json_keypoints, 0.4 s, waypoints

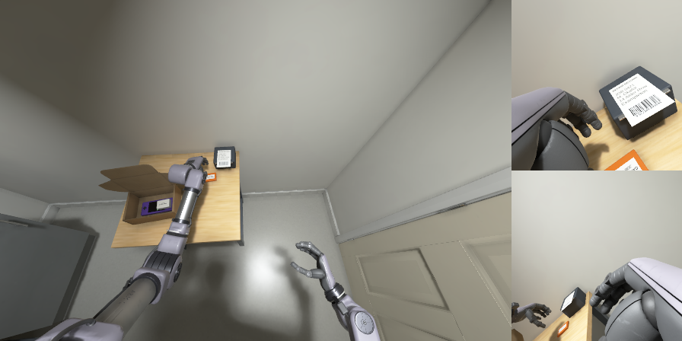R 299 -123 191, 17 97 -17, 98 -18 0, 50, tips 15 14 124, 23 79 126, 5 80 125, -14 80 122, -35 80 109. L 600 362 115, 11 -9 -99, -95 -29 -8, 71, tips 15 -4 124, 24 -90 126, 5 -90 125, -15 -90 122, -36 -87 110. Base. Head 12 60. Camera 225 14 875, 49 10 -87, 21 -98 0
{"right": {"points": [278.4, -239.3, 211.7, 264.6, -116.7, 191.1, 333.7, -129.1, 191.1], "thumb": [14.8, 14.1, 124.4], "index": [23.4, 79.1, 125.7], "middle": [5.0, 79.5, 125.1], "ring": [-13.7, 79.7, 121.7], "little": [-35.0, 80.0, 109.3]}, "left": {"points": [586.6, 373.4, 233.5, 556.8, 349.0, 111.1, 643.7, 375.1, 118.6], "thumb": [15.2, -3.9, 124.2], "index": [24.4, -89.7, 125.7], "middle": [5.0, -90.0, 125.1], "ring": [-14.6, -90.1, 122.0], "little": [-36.4, -86.6, 109.8]}, "base": [0.0, 0.0, 0.000], "head": [0.210, 1.046]}

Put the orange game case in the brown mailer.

{"right": {"points": [278.7, -239.0, 213.1, 265.0, -116.6, 191.6, 333.9, -128.9, 191.4], "thumb": [14.4, 14.8, 124.5], "index": [22.9, 79.1, 125.8], "middle": [5.0, 79.3, 125.3], "ring": [-14.1, 79.5, 121.7], "little": [-34.6, 80.2, 109.2]}, "left": {"points": [621.5, 363.0, 203.3, 577.5, 346.2, 83.3, 665.3, 380.8, 83.4], "thumb": [15.2, -2.0, 124.3], "index": [24.4, -91.5, 125.7], "middle": [5.0, -91.5, 125.1], "ring": [-14.6, -91.4, 122.0], "little": [-36.7, -90.2, 108.3]}, "base": [-0.1, -0.8, 0.000], "head": [0.204, 1.048]}
